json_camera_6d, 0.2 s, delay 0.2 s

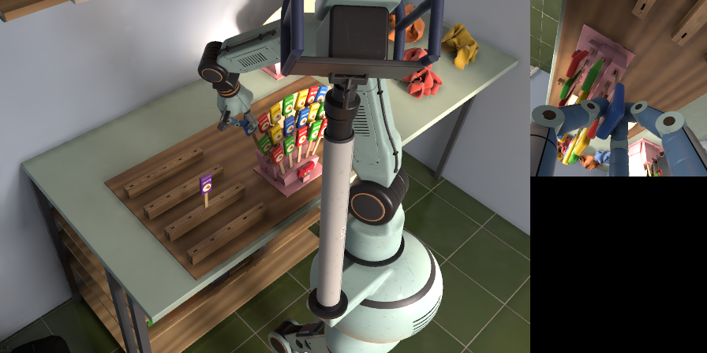R -52 -148 1486, 24 46 85, -67 -55 49, 6, tips 0 -19 146, 5 4 146, -6 4 145. Base. Camera 1242, 6 -68 -73
{"arm": {"position": [-0.052, -0.148, 1.486], "rotation": [-0.700, 0.691, -0.178, -0.672, -0.554, 0.491], "gripper": 0.006, "thumb": [0.000, -0.019, 0.146], "index": [0.005, 0.004, 0.146], "middle": [-0.006, 0.004, 0.145]}, "base": [0.000, 0.000, 0.000]}

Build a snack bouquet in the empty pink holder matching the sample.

{"arm": {"position": [-0.046, -0.147, 1.488], "rotation": [-0.700, 0.692, -0.177, -0.672, -0.554, 0.492], "gripper": 0.003, "thumb": [0.000, -0.004, 0.140], "index": [-0.011, -0.007, 0.133], "middle": [0.010, -0.005, 0.134]}, "base": [0.000, 0.000, 0.000]}
